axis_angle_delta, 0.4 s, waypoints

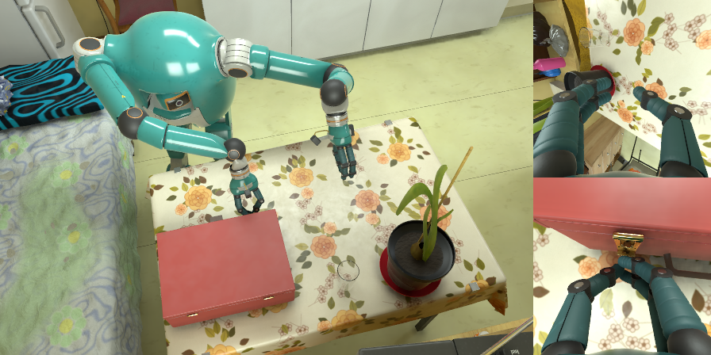R 462 301 49, 43 20 -88, 42 -91 0, 0, tips 0 -6 144, 12 3 146, -12 3 146. L 408 580 234, 51 19 -84, -79 -28 -55, 30, tips 0 24 146, 12 -23 147, -12 -23 147. Base. Camera 1125 465 1290, -54 -9 -84, -8 100 -5

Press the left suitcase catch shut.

right position: 0.3 0.1 0.0; rotation: 0.15 -0.98 0.12 0.1; thumb: 0.0 0.1 -0.1; index: 0.0 -0.1 0.0; middle: 0.0 0.0 -0.1
left position: 0.0 0.0 0.0; gripper: 2.9; thumb: 0.0 0.0 0.0; index: 0.0 -0.1 0.0; middle: 0.0 -0.1 0.0
base: 0.0 0.0 0.0
